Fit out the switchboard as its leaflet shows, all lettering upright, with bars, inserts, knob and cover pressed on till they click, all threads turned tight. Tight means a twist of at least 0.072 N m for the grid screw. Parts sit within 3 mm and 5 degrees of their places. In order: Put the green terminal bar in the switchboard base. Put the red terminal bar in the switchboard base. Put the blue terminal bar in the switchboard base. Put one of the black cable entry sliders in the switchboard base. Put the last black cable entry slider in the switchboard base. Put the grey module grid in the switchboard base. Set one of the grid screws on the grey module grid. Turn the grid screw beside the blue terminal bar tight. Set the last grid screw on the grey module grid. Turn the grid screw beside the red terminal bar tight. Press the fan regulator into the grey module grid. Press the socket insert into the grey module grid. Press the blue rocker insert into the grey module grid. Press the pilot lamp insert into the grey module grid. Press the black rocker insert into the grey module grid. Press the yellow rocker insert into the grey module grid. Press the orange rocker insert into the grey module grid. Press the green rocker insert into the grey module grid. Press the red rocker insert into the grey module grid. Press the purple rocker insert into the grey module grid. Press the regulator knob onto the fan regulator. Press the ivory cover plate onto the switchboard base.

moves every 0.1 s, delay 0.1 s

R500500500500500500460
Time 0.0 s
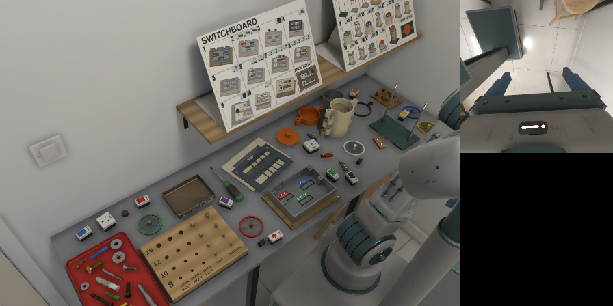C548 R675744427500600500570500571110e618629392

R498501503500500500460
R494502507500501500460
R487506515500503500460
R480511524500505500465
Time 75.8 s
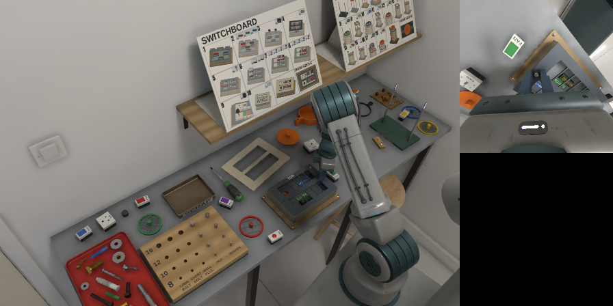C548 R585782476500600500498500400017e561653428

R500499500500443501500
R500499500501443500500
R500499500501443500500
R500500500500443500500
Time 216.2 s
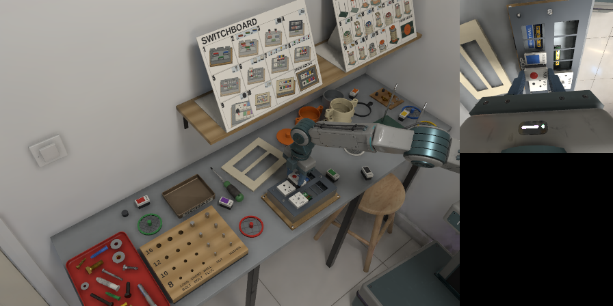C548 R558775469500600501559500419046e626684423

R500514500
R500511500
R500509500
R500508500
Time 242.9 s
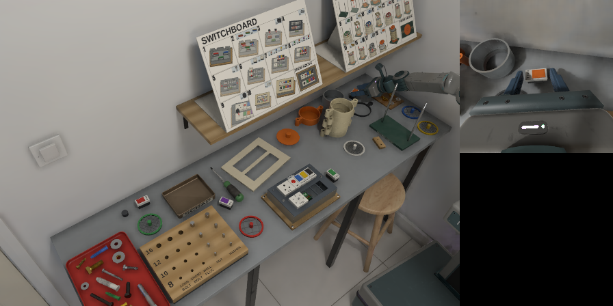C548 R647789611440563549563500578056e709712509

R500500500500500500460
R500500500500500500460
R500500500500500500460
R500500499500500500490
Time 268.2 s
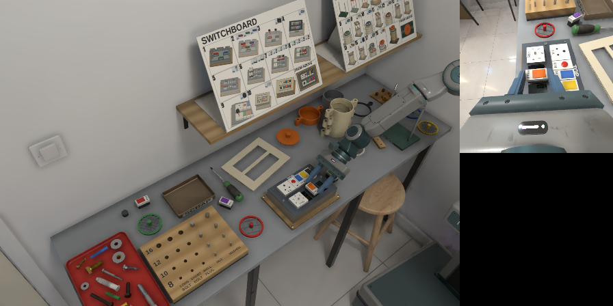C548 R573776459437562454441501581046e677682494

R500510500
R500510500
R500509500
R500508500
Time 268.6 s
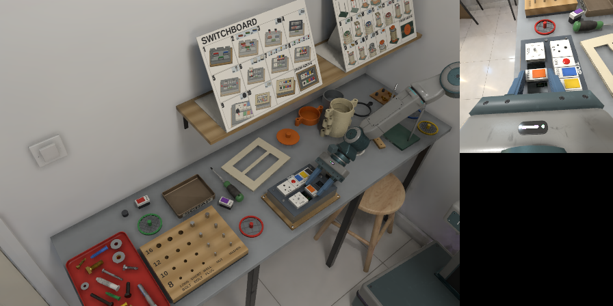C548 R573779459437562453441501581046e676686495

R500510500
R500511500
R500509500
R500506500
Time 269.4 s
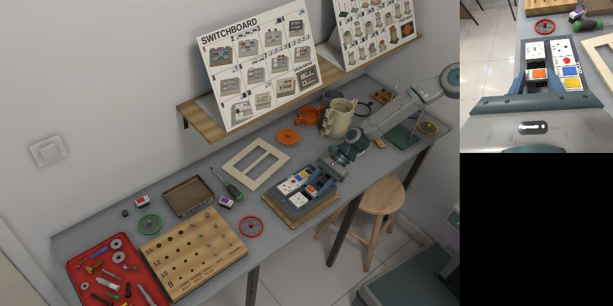C548 R573780459437562453441501581047e676686495

hold
R500499500
hold
hold
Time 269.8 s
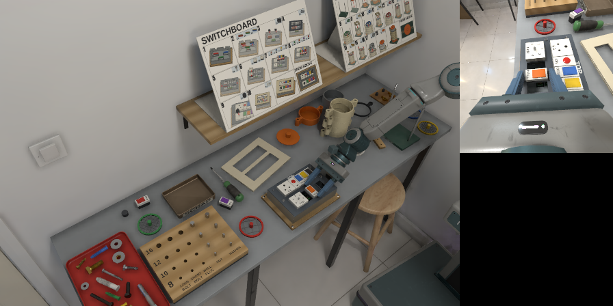C548 R573780459437562453441501581052e676687495

hold
R500494500
R501489500501500499500
R504484503503500497500
R509485508505499493500
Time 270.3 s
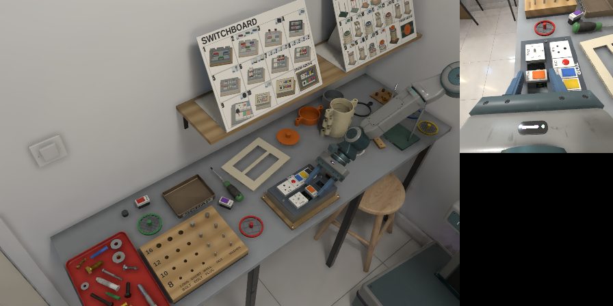C548 R573778459437562454441501581052e677684495

R516490516510499488500
R522496524514500483504
R528503530518500478500
R531508535519500476500
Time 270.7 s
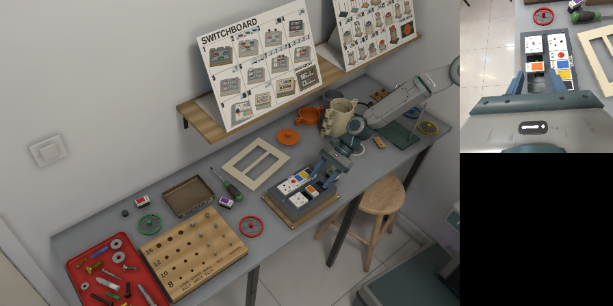C548 R579774465448576462441500581053e672667483

R531514537520499475500
R530518537519500474500
R527520533518500476500
R522521527516500479500
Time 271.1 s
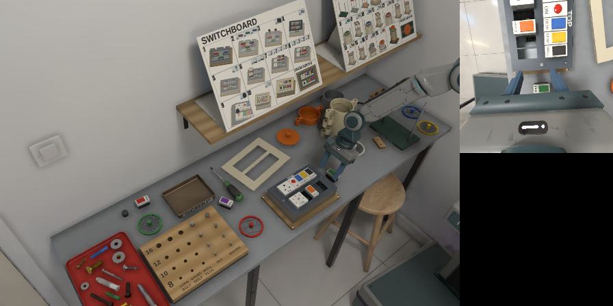C548 R590777478473594481440499580056e659657463

R516519518511499485500
R509515510507500491500
R505509504503500496500
hold
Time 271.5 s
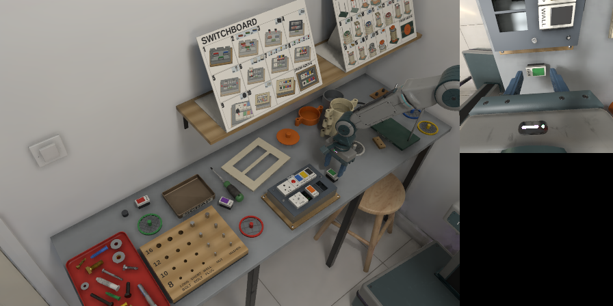C548 R598785487499600499440500580056e649662454

hold
hold
R501503500
R502506500501500499500
R502510500
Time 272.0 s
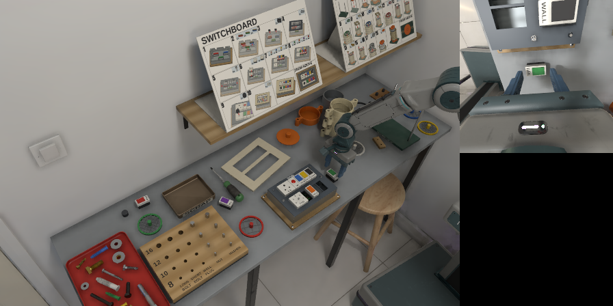C548 R599786487500600500440500580056e648662454

R501513500
R501512500
R501509500
hold
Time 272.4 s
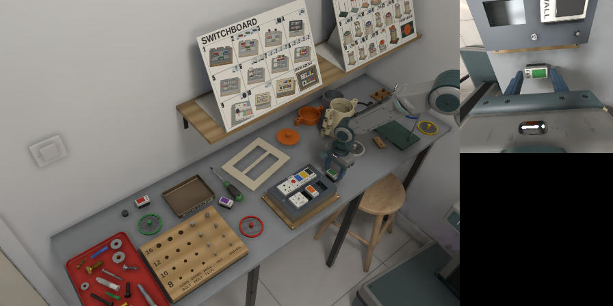C548 R599790488501600501440500580056e646665454

hold
hold
R500500500500500500460
R500500500500500500460
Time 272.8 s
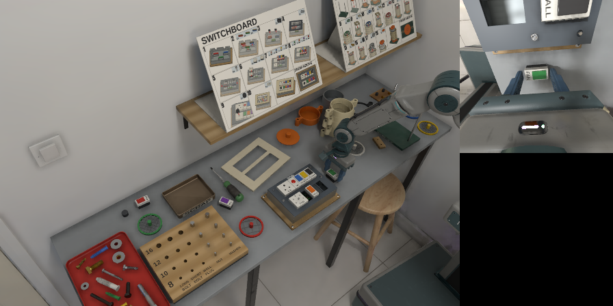C548 R600791488501600501440500580056e646666454

R500500500500500500460
R500500500500500500490
R500500500500500500490
R500500500500500500490
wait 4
R500495500
R499487499
R498475495
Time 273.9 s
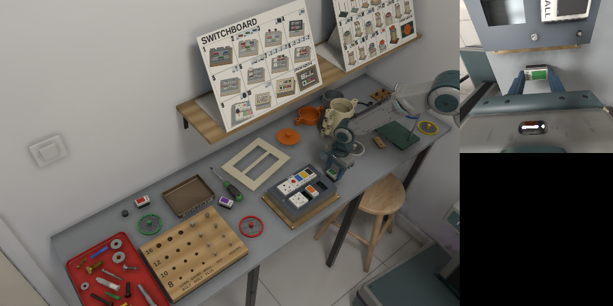C548 R599790488501600501440500580046e646665454

R495467489
R487462479
R479462470
R470469462e495490470
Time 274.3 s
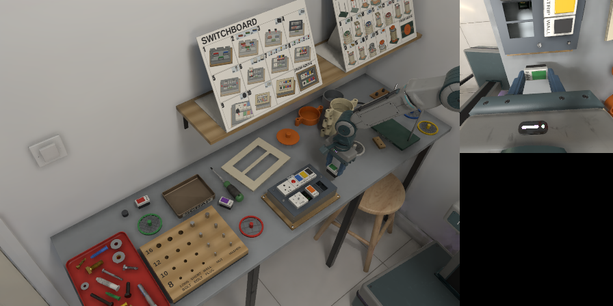C548 R596777482500600501440500580046e649658449

R464479459
R459489459500501500500
R458496461
R462502465
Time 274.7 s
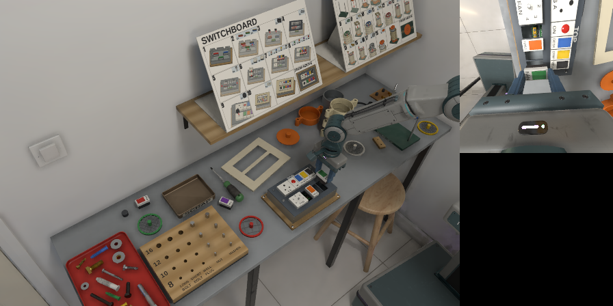C548 R581769466501600501441500581046e646657438

R468506471
R478508481
R487508489
R495505495
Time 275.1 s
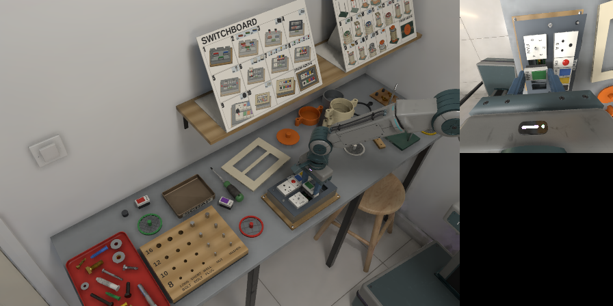C548 R569771456501600501441500581046e639663432

hold
hold
hold
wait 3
R499501502
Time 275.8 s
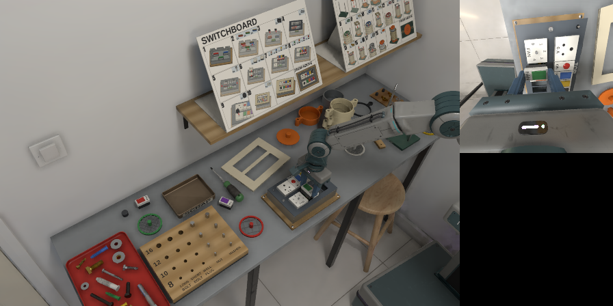C548 R568772455500600501441500581046e638665432

R499504504
R500509504
R500512502
R500511500
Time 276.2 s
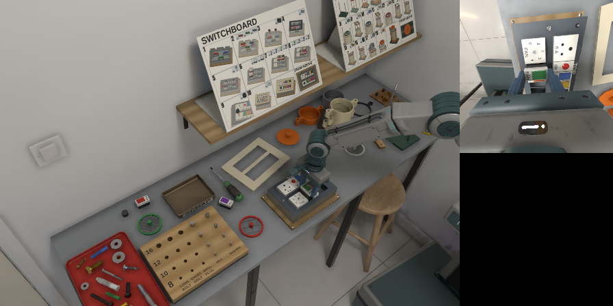C548 R568775457500600501441500581046e637666432

R500507500
R500503500
R500501500
hold
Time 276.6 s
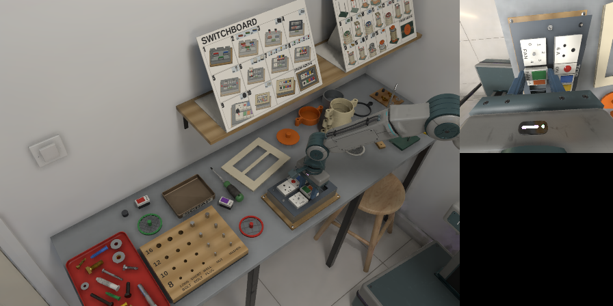C548 R568777456500600501441500581046e636668433

hold
R500502500
R500505500
R500509500
R500510500
R500509500
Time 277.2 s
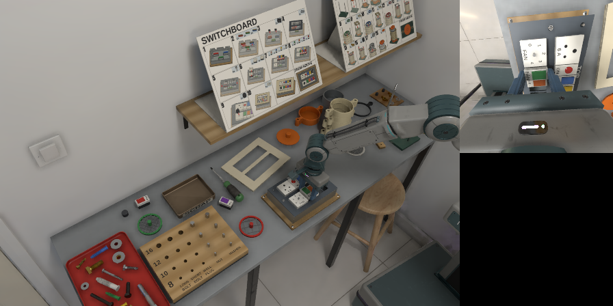C548 R568779456500600501441500581046e635669433

R500508500
R500507501
R500509501
R500510501
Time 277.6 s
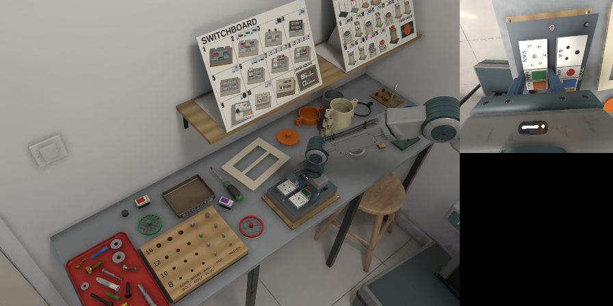C548 R568781456500600501441499581046e635670433

R500509500
R500506501
R500503501
R500501501
